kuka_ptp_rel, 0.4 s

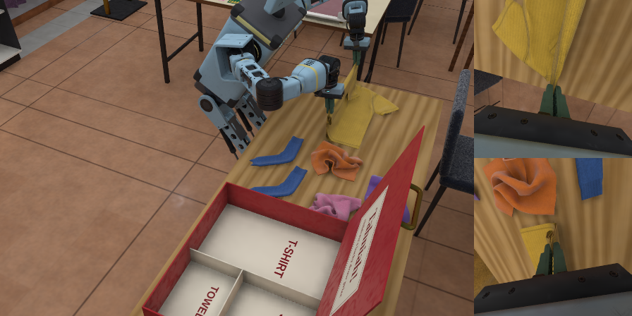R joints 130 50 -94 121 89 -86 -19, 467 -207 945, 17 1 -99, -99 1 -17, 4. L joints 147 50 -115 122 -86 75 -22, 466 223 946, 17 0 -99, -99 0 -17, 4. Torso joints 376. Base. Camera 783 -1744 2056, -32 67 -67, 90 44 0

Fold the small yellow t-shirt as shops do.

R: PTP_REL {A1 -3.88, A2 1.95, A3 -2.03, A4 5.64, A5 -1.96, A6 1.73, A7 3.77}
R: GRIP(3.8)
L: PTP_REL {A1 -2.35, A2 1.68, A3 -3.20, A4 6.33, A5 -3.48, A6 -2.32, A7 4.88}
L: GRIP(0.0)
SET_torso({t1 1.5})
